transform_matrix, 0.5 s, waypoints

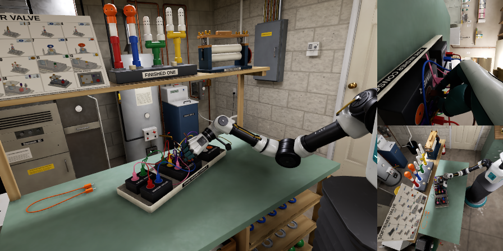R 654 -316 78, 72 -7 -69, 18 98 10, 0, tips 12 36 123, 16 58 126, 7 45 63, -10 43 56, -22 41 51. Base. Camera 427 539 547, 22 -92 -32, -98 -21 -6
matrix: -0.665 0.185 0.723 0.654 0.198 0.978 -0.068 -0.316 -0.720 0.098 -0.687 0.078; gripper: 0.000; thumb: 0.012 0.036 0.123; index: 0.016 0.058 0.126; middle: 0.007 0.045 0.063; ring: -0.010 0.043 0.056; little: -0.022 0.041 0.051
base: 0.000 0.000 0.000

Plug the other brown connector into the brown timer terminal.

matrix: -0.676 0.188 0.713 0.653 0.195 0.978 -0.073 -0.321 -0.711 0.090 -0.698 0.062; thumb: 0.019 0.068 0.108; index: 0.024 0.020 0.106; ring: -0.011 0.043 0.056; little: -0.022 0.041 0.050
